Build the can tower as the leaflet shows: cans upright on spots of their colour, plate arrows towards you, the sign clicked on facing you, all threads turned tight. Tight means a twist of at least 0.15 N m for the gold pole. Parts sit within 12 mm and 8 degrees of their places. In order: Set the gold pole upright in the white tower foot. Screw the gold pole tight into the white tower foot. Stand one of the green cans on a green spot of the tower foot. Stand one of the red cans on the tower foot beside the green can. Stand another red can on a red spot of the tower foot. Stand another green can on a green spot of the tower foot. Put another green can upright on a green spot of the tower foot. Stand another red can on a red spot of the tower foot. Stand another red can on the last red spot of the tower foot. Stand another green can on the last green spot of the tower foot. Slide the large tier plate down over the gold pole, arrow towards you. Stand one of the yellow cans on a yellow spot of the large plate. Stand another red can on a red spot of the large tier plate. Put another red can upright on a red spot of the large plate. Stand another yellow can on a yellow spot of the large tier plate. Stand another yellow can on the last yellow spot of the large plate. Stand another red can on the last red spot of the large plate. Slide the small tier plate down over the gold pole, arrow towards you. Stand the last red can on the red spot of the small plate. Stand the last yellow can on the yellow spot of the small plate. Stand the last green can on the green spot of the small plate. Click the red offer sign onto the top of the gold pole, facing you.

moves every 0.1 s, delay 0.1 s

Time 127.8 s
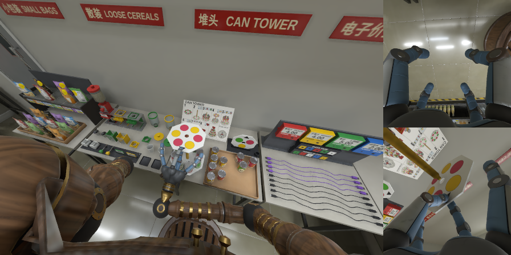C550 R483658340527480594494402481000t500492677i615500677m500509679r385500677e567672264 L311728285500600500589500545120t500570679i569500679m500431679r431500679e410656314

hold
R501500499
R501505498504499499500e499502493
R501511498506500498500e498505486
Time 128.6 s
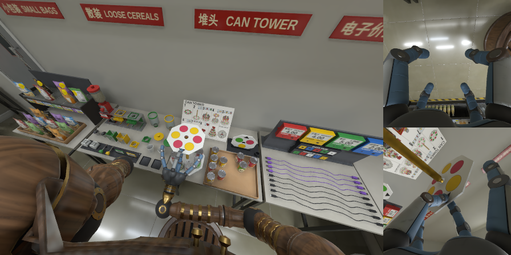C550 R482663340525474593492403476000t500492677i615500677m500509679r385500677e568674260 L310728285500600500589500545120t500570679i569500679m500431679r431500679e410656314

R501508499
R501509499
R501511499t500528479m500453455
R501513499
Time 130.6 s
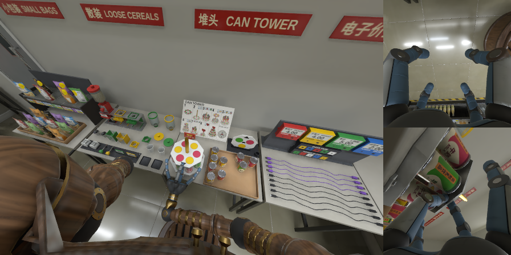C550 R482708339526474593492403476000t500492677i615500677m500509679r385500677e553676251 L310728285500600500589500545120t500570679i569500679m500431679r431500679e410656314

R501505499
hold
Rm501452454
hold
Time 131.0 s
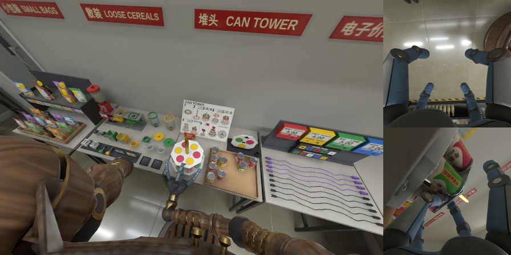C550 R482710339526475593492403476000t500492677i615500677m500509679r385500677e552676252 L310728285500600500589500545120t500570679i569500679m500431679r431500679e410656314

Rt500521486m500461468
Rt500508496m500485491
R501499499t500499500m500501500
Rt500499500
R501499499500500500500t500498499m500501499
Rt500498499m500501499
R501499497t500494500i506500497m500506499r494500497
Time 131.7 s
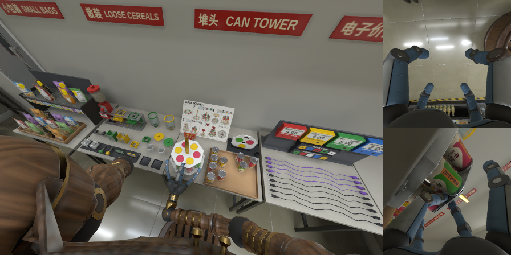C550 R482710339526475593492403476003t500489678i615500677m500512680r385500677e552676251 L310728285500600500589500545120t500570679i569500679m500431679r431500679e410656314

R499499490t500487500i517500491m500512499r483500491
R496499482t500483501i517500491m500516500r480500488
R495497478t500482501i516500490m500518501r481500488
R496493479t500483501i513500490m500519501r486500490
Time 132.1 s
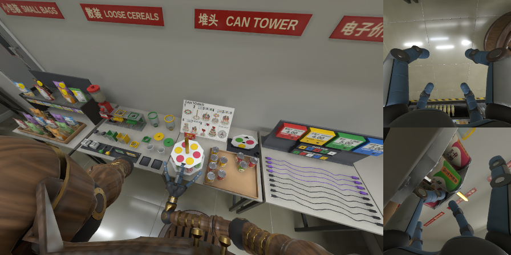C550 R481710336526475593492403476025t500476678i629500671m500521678r371500670e551676250 L310728285500600500589500545120t500570679i569500679m500431679r431500679e410656314

R498485486499500501500t500483500i511500491m500519500r490500492e507501497
R500477494t500488500i509500492m500514500r494500495e512499508
R502473499498500501500r496500497e516497516
R504470499496499501500i503500497e521496521
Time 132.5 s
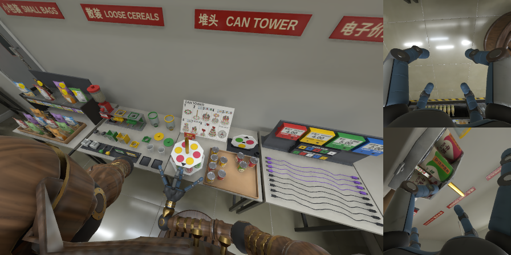C550 R479703330526477594493403478069t500455679i643500659m500544679r356500659e557676250 L311728285500600500589500545120t500570679i569500679m500431679r431500679e410656315

R507466499494499502500e524494522
R510469499491498502500
R514475499487497503500
R518483501483497503500
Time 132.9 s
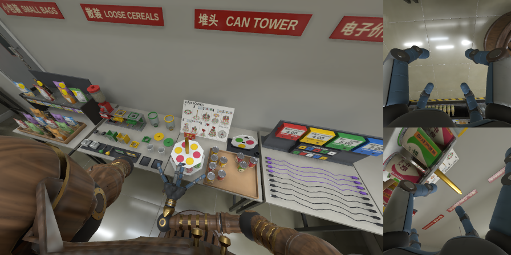C550 R482691330524488596496401488072t500454679i645500657m500546679r354500658e566674258 L310728285500600500589500545120t500570679i569500679m500431679r431500679e410656314

R520489502482496503500
R521494502482496503500
R521496501482496503500
R520497501482496502500
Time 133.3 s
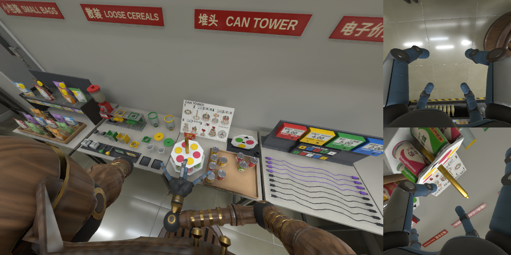C550 R491688330516519597500402519073t500454679i645500657m500546679r354500658e585668267 L310728285500600500589500545120t500570679i569500679m500431679r431500679e410656314

R519498502482496501500
R519499501482495501500
R520499500482495501500
R520499500482495500500
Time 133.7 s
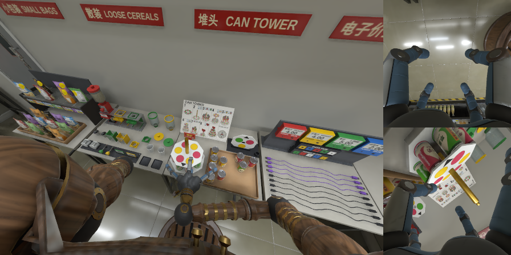C550 R499688330508545589499411545073t500454679i645500657m500546679r354500658e598663270 L310728285500600500589500545120t500570679i569500679m500431679r431500679e410656314

R519500500482494499500e526485508
R518501500482493499500e525484509
R519501499482493499500e523486504
R519501498482493498500e520488500
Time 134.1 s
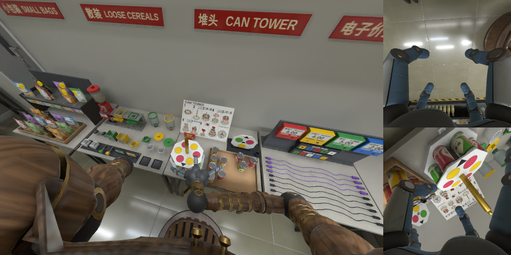C550 R505689330502565576493424565073t500454679i645500657m500546679r354500658e607657272 L310728285500600500589500545120t500570679i569500679m500431679r431500679e410656314

R518501498482493498500e518489500
R518502498482493498500
R518503498483492497500
R517503498483491497500
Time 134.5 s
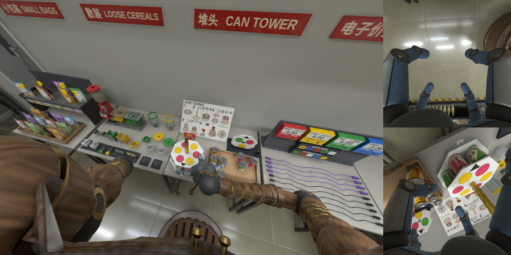C550 R513690329497583556483444581073t500454679i645500657m500546679r354500658e616652272 L310728285500600500589500545120t500570679i569500679m500431679r431500679e409656314

R517504497483491497500
R517504497483491496500
R516504497483491496500
R516506497483491496500
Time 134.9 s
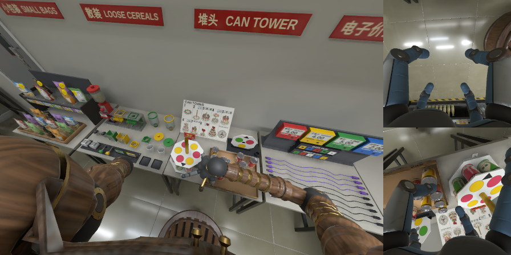C550 R520693327495594533468467589073t500454679i645500657m500546679r354500658e621647274 L310728285500600500589500545120t500570679i569500679m500431679r431500679e409656314

R516508496483491496500
R515513496485491496500
R513521497487493496500
R509525498491495498500
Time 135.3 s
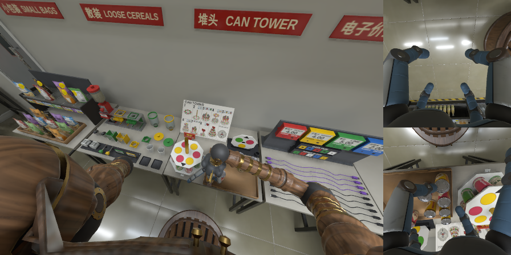C550 R528698325498600506453494588073t500454679i645500657m500546679r354500658e622643279 L310728285500600500589500545120t500570679i569500679m500431679r431500679e409656314

R504524498496498499500
R502516498
R501506498
R501501499
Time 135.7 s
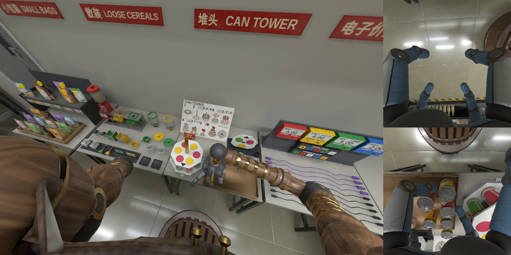C550 R529707324500600499451501587073t500454679i645500657m500546679r354500658e622644278 L310728285500600500589500545120t500570679i569500679m500431679r431500679e409656314

hold
hold
hold
R500507497t500502500m500497500
R500514496t500508500m500491500
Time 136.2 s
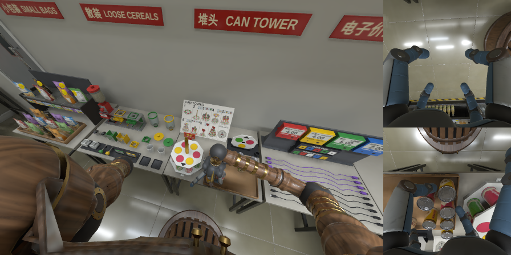C550 R529707325500600500451500587073t500454679i645500657m500546679r354500658e622644278 L310728285500600500589500545120t500570679i569500679m500431679r431500679e409656314

R500515497t500512500m500488500
R500513499t500512500m500489500
R500508499t500504498i500500501m500492497
Rt500501500i501500500m500498500
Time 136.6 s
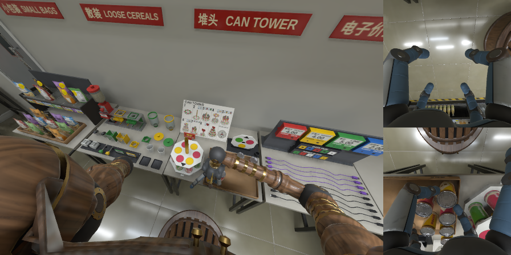C550 R529714324500600500451501587049t500466679i646500657m500535679r354500658e621646276 L310728285500600500589500545120t500570679i569500679m500431679r431500679e409656314

Rt500506498i498500502m500491497r501500501
Rt500514495i495500505m500482493r504500504
Rt500521490i492500507m500472485r508500507
R501498499t500519491i492500506m500473486r509500507
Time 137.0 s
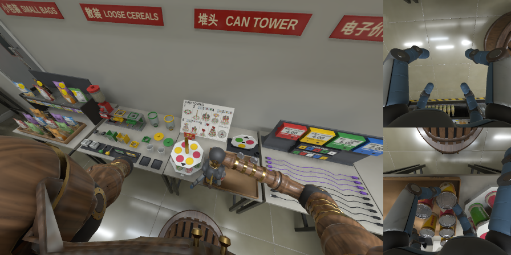C550 R529714324500600500451500587047t500466678i644500659m500533679r355500659e621646276 L310728285500600500589500545120t500570679i569500679m500431679r431500679e409656314

R501489499i492500506m500474487r508500507e502495505
R500477500t500517492i492500506m500475488r508500506
R495469502t500516492i492500505m500476488r508500505
R488464504t500516493i492500505m500477489r508500505
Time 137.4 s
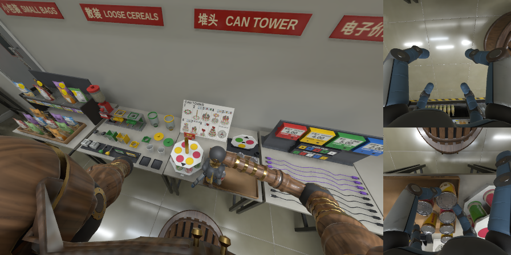C550 R529708324500600500451500587045t500467678i634500668m500532678r367500668e621644279 L310728285500600500589500545120t500570679i569500679m500431679r431500679e409656314

R477463508t500515493i492500505m501477489r506500504e484486536
R466465512500499500500i492500505r507500504e482467556
R460468515i492500504m501478489e476460561
R458470517i496500502r503500502e471459557
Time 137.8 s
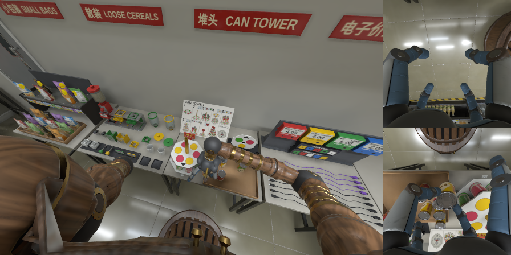C550 R517692329500600500450500587046t500467678i624500674m500533678r376500673e613633299 L310728285500600500589500545120t500570679i569500679m500431679r431500679e409656314

R457473519i497500501r503500501e465469546
R457476522i497500501e459480536
R457480525500501501500e457486529
R459482528i497500501m500478489r503500501e457486525
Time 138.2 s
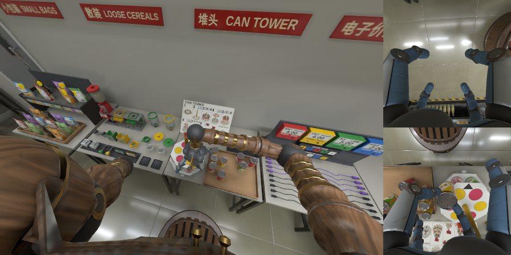C550 R500682337501600499450501587046t500467678i619500676m500533678r380500675e600623313 L310728285500600500589500545120t500570679i569500679m500431679r431500679e410656314

R462488534501502501500r504500502e459486522
R465495538501502501500e461487518
R470503542501502501500e463489514
R475510543501502501500e466490511
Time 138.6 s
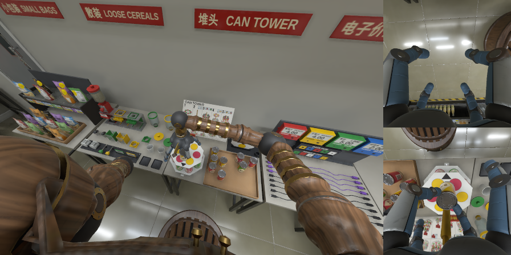C550 R482677351501600499452502588046t500467678i616500677m500533678r383500677e582617324 L310728285500600500589500545120t500570679i569500679m500431679r431500679e410656314

R482518538502502501500
R488523529502502501500
R495523516
R500519506
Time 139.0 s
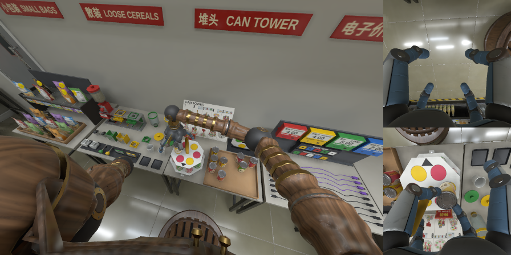C550 R472686368500600498455502589046t500467678i616500677m500533678r384500677e568616326 L310728284500600500589500545120t500570679i569500679m500431679r431500679e410656313

R503510501
R503503499
hold
Rt500516492m499476488
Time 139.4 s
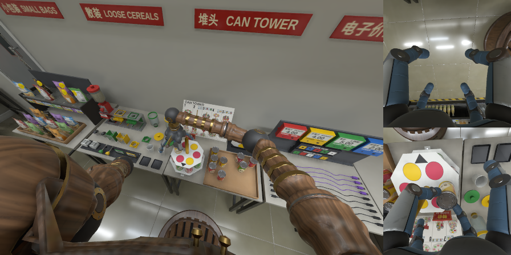C550 R472689369500600499455500589045t500467678i616500677m500532678r384500677e567617326 L310728285500600500589500545120t500570679i569500679m500431679r431500679e410656314

Rt500513495m499482492
Rt500504499m500494498
Rt500499500m500501500
Rt500499500m500501500
R502500499t500498500m500501500
R502492499t500498500m500502500
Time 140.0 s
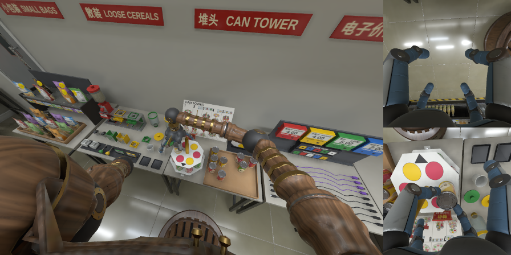C550 R472690369500600500455500589050t500465679i616500677m500535679r384500677e568617326 L310728285500600500589500545120t500570679i569500679m500431679r431500679e410656314

R503483497t500494500i506500497m500506500r495500497
R509479490500499500500t500490500i516500491m500511500r483500491e510492503
R516480480500498500500i517500491r483500490e519495500
R522486468500498500500i516500490r484500490e526503495
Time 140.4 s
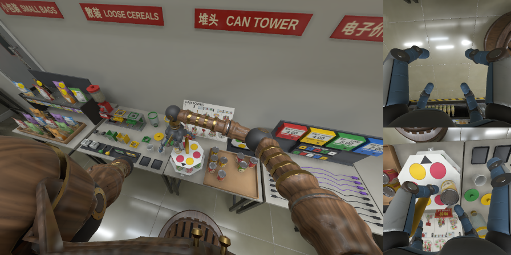C550 R475683367500600500454500589065t500457679i625500672m500542679r374500672e571615326 L311728284500600500589500545120t500570679i569500679m500431679r431500679e410656314

R526493460500498500500t500498500i514500490r487500490e530509490
R526501456i512500491r488500491e529514486
R525508455499499499500i509500493r491500493e527516484
R527514458499501499500e527518482
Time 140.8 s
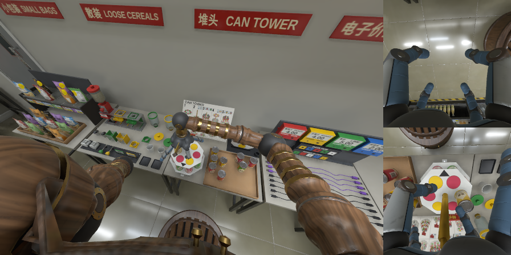C550 R485681350499600501452499588072t500454679i643500660m500546679r357500660e584619322 L310728285500600500589500545120t500570679i569500679m500431679r431500679e410656314

R532517463499502499500e531519478
R539518471499504499500e535517475
R544519477499506500500e538514472
R546519484499507500500e539511471
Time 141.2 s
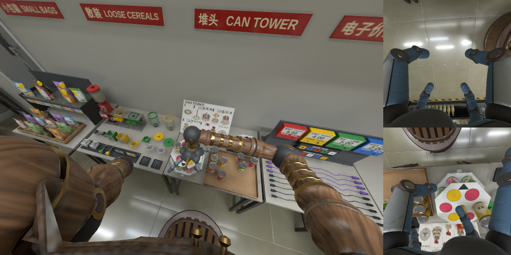C550 R503689335499600501458499591072t500454679i646500658m500546679r354500658e604628309 L310728285500600500589500545120t500570679i569500679m500431679r431500679e410656314

R547518488499508499500e537509470
R547517491499508499500e536506469
R548518492499508499500e536504467
R548518493499509499500e534503466
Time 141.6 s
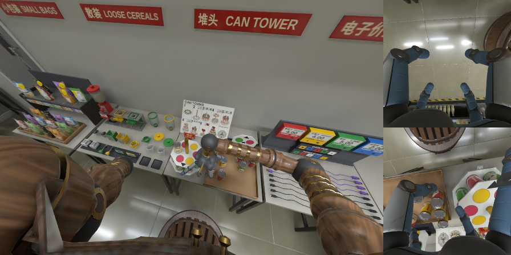C550 R523698331500600500469500595072t500454679i646500658m500546679r354500658e621632294 L310728285500600500589500545120t500570679i569500679m500431679r431500679e409656314

R547517494500509500500e532501466
R545516495500508500500
R540514496500508500500
R531510497500506499500
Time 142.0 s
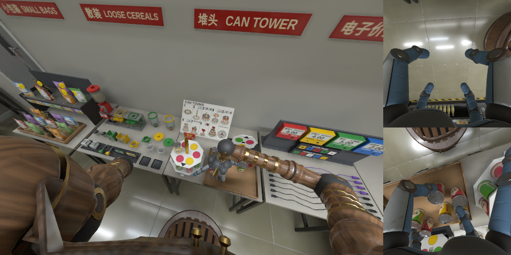C550 R540704329499600500480500598072t500454679i646500658m500546679r354500658e631632282 L310728285500600500589500545120t500570679i569500679m500431679r431500679e409656314

R521507497500504499500
R510503498
R503501499
hold
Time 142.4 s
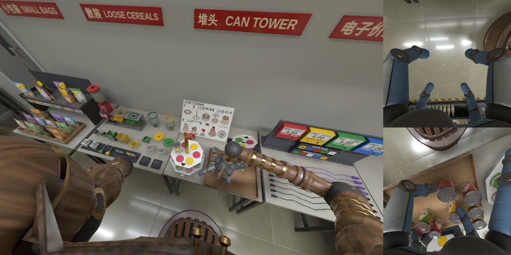C550 R547707328500600500485500599072t500454679i646500658m500546679r354500658e637632274 L310728285500600500589500545120t500570679i569500679m500431679r431500679e409656314

hold
R501506497t500502500m500497500
R501513497t500508500m500492500
R501515498t500512500m500488500
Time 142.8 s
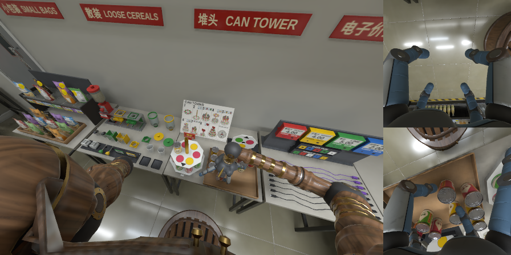C550 R548710328500600500485500599067t500457679i646500658m500543679r354500658e636633274 L310728285500600500589500545120t500570679i569500679m500431679r431500679e409656314

R500513498t500511500m500489500
R500508498t500505498i499500501m500492497r501500501
R501503499500501500500t500501500i500500499m500498500r500500499
R501500499t500504499i499500500m500493498r500499500
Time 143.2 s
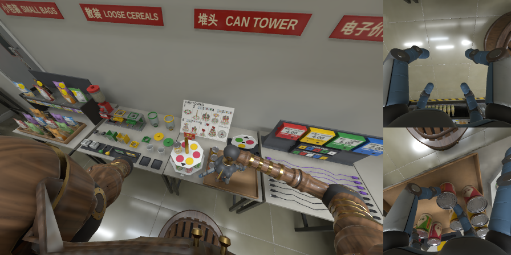C550 R547714328500600500485500599049t500466678i645500658m500534678r355500658e635634273 L310728285500600500589500545120t500570679i569500679m500431679r431500679e409656314

R501499499500500500500t500512496i496500503m499483494r503500502
Rt500519491i493500505m499473487r505500504
R501498499t500519490i492500506m499472485r508500506
R500489499t500518491i492500506m500474487r507500505e502494504
